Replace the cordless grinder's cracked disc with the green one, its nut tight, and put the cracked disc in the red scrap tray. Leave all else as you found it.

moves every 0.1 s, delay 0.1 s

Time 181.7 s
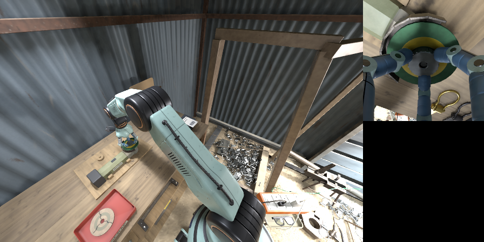C542 R419651369500600500551500586032t500476646i521511646m480513646e478550320

R500500500500510500500
R500500500500509500500i472492485m521478485
R500500500500507500500
R500500500500505500500
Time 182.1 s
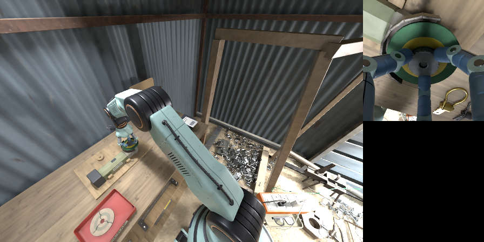C542 R419651369500600500560500580032t500476646i521511646m480513646e478550320

R500500500500505500500
R500500500500505500500m520477485
R500500500500505500500
R500500500500506500500
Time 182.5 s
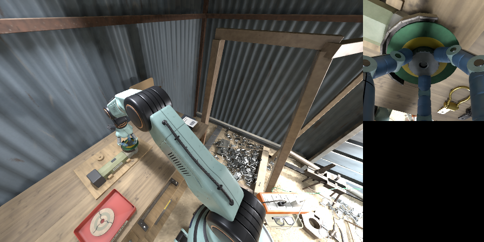C542 R419651369500600500564500576032t500476646i522510646m480513646e478550320

R500500500500506500500i471493485
R500500500500499500500
Rm519476485
hold
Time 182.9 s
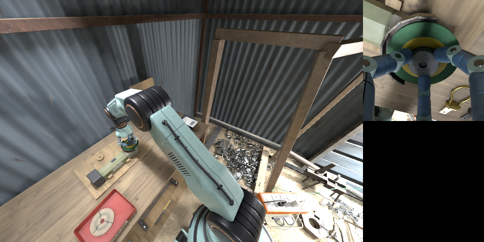C542 R419651369500600500565500576032t500476646i521511646m480513646e478550320

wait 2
R500500500500501500500t500515493i479492490m518485489
R500500500500500500500t500505498i492498497m505493497
R500499500500501500500t500499500i501501500m499500500
R500498500t500497500i502502500m497501500
R500492500500502500500t500496500i503503500m496502500
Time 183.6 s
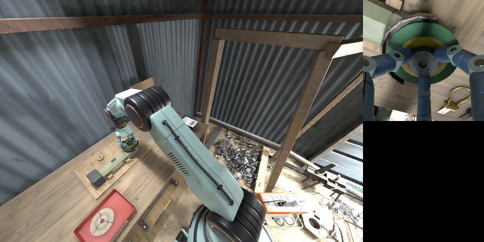C542 R419651369500600500565500576034t500475646i523511646m479514646e478550320

R500485500t500483500i514510500m485508500
R501480499501500504500t500474500i523514500m477513500
R501477499502500509500t500479500i519511500m481510500
R502477499502500514500
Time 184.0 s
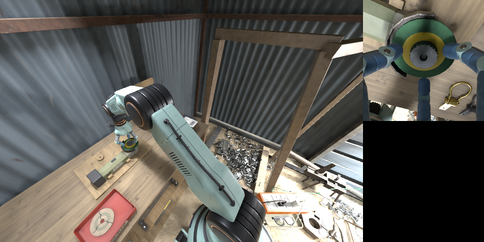C542 R419645369497600501566501575067t500458647i535520647m465521647e481546318

R503478498503500517500t500497500
R504480498503500518500i501501500
R505481497503500518500
R505483497503500518500
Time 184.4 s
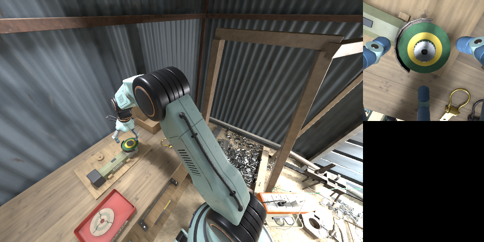C542 R420636369473596505564514576089t500447647i546526647m455526647e491534313

R505484497504500518500
R505485497503500516500
R504486496503500515500
R504487497503500514500
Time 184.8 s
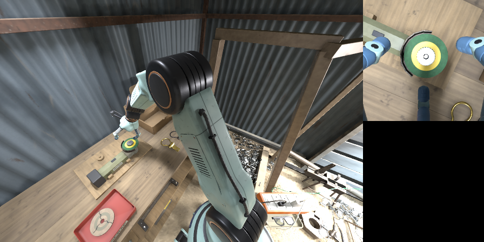C542 R421628367449586510559526577090t500447647i546526647m455527647e500526308

R505487497502500514500
R505487496502500513500
R505487496502500512500
R505488496502500510500
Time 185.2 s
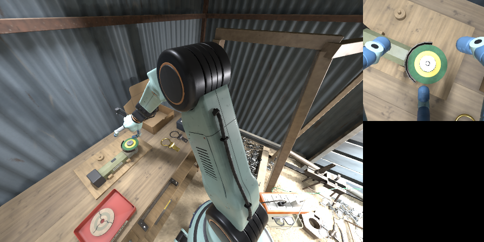C542 R423622366433573514553534578090t500447647i546526647m455527647e506522305

R505489496502499508500
R503493498
R501498500500500501500
R499500500
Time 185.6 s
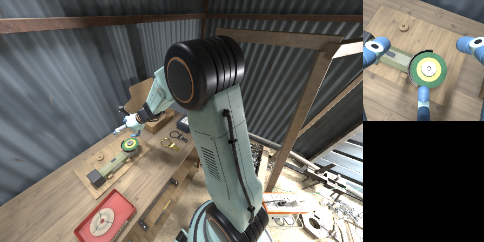C542 R425617364425565515548538579090t500447647i546526647m455527647e509520303

hold
hold
hold
hold
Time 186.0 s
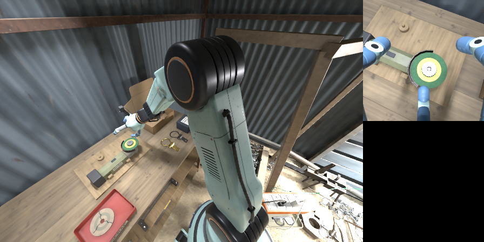C542 R425617364425565515549538579090t500447647i546526647m455527647e509520303

hold
hold
hold
hold
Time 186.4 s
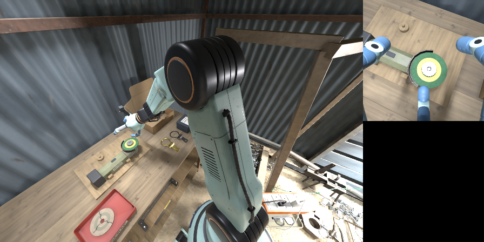C542 R425617364425565515549538579090t500447647i546526647m455527647e509520303

hold
hold
hold
hold
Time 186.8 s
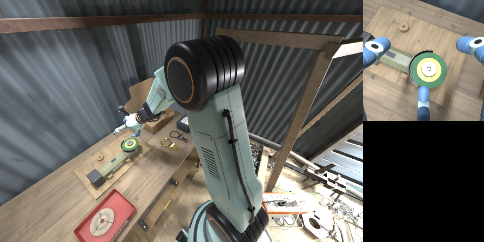C542 R425617364425565515549538579090t500447647i546526647m455527647e509520303

done
